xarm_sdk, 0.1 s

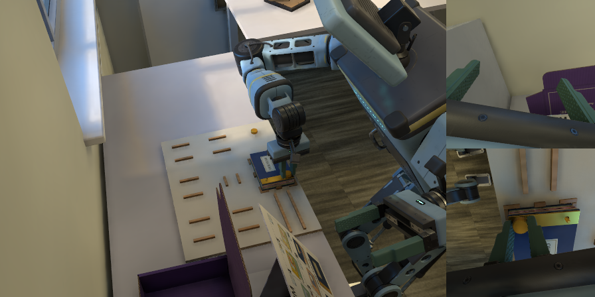R 347 -95 839, 0 -1 -100, 99 11 0, 20. L 430 464 1247, 99 7 -8, 3 -90 -44, 110. Base. Camera 693 872 1855, -12 -74 -66, -97 23 -8
right.set_servo_cartesian([346.6, -95.2, 839.2, -179.8, 0.5, 96.6])
right.set_gripper_position(155)
left.set_servo_cartesian([429.7, 464.4, 1247.0, -100.8, -63.6, -76.2])
left.set_gripper_position(850)
base.move(0.0, 0.0, 0.0)

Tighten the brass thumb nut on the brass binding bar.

right.set_servo_cartesian([346.6, -95.2, 839.2, -180.3, 0.5, 68.7])
right.set_gripper_position(4)
left.set_servo_cartesian([429.8, 464.4, 1247.1, -101.1, -63.6, -75.9])
base.move(0.0, -0.1, 0.0)
